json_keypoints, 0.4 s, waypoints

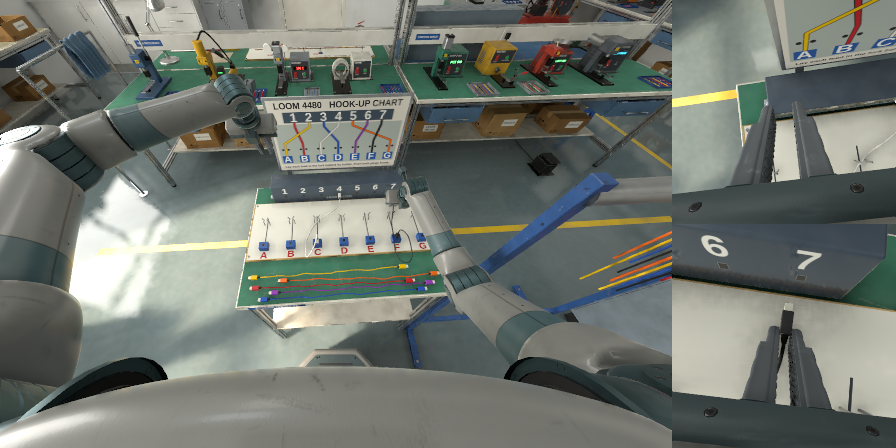R 775 -251 840, 50 3 -87, 7 -100 0, 11. L 780 238 1117, 46 3 -88, 7 -100 0, 19. Base. Head 0 54. Camera 130 0 1594, 58 0 -82, 0 -100 0
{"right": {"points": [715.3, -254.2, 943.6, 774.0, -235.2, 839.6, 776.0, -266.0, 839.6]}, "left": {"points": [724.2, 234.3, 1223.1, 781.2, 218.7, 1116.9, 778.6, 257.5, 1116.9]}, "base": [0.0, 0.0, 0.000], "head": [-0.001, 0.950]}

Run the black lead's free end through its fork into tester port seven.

{"right": {"points": [732.1, -262.8, 945.4, 791.3, -248.5, 841.5, 792.6, -268.5, 841.5]}, "left": {"points": [724.2, 234.0, 1222.9, 781.5, 218.8, 1116.7, 778.8, 257.5, 1116.9]}, "base": [-0.2, 0.5, 0.000], "head": [-0.002, 0.950]}
